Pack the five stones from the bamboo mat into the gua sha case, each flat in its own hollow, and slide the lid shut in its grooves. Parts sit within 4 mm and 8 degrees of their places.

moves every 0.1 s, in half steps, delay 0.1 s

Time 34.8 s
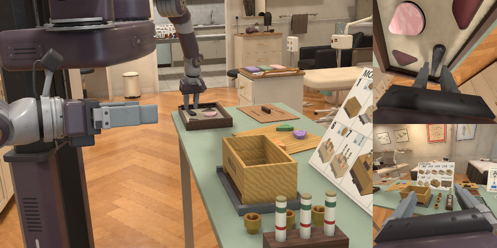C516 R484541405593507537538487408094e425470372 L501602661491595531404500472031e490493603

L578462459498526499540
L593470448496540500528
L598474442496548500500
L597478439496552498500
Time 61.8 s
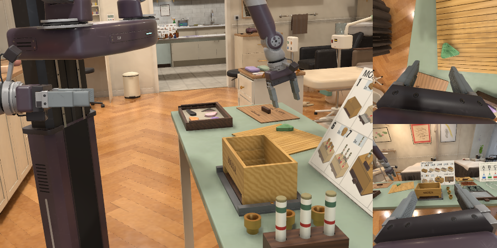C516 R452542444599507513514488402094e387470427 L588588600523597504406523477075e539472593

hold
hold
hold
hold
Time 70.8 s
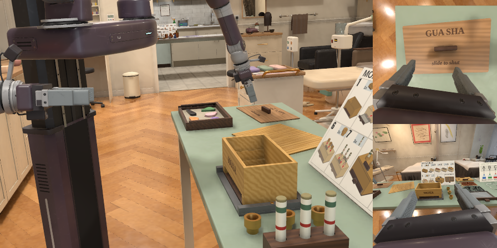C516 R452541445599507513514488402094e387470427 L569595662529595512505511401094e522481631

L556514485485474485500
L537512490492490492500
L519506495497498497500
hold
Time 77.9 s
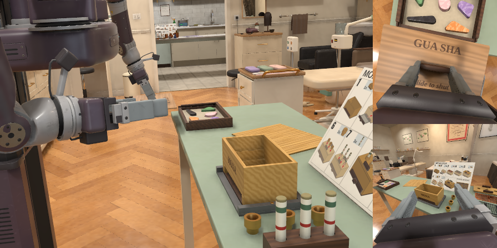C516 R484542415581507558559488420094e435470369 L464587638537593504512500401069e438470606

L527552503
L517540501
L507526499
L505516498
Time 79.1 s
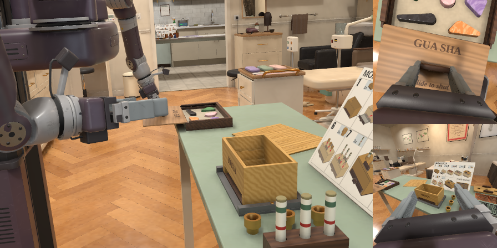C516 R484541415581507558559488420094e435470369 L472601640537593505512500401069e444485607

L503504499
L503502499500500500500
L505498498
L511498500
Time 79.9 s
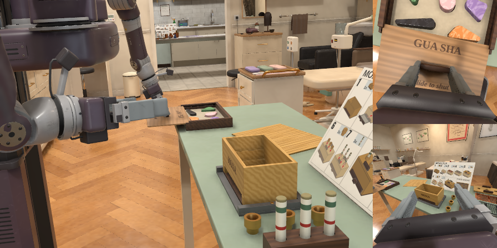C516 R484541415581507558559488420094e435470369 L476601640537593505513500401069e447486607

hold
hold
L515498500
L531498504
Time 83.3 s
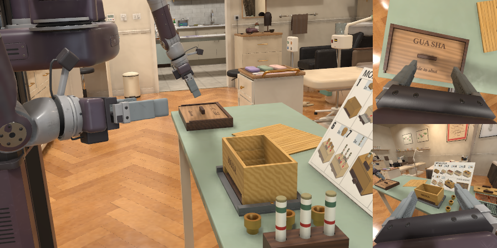C516 R484542415581507558559488420094e435470369 L506581635538592506513501401087e466468601

L484492480
hold
hold
hold
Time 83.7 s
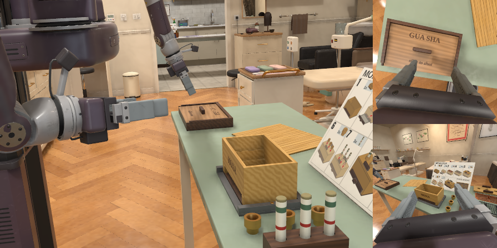C516 R484542415581507558559488420094e435470369 L502579631538592505513500401087e464464598

hold
hold
hold
hold
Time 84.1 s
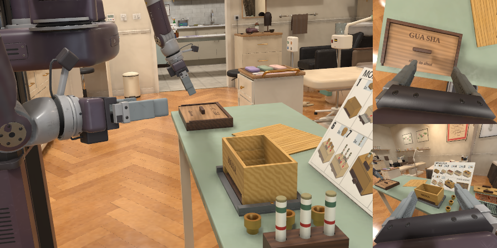C516 R484541415581507558559488420094e435470369 L502579631538593505513500401087e464464599

hold
hold
hold
hold
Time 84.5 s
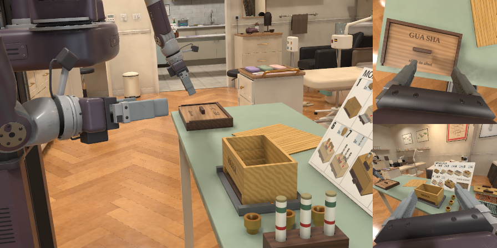C516 R484541415581507558559488420094e435470369 L502579631537593505513500401087e464464599

done
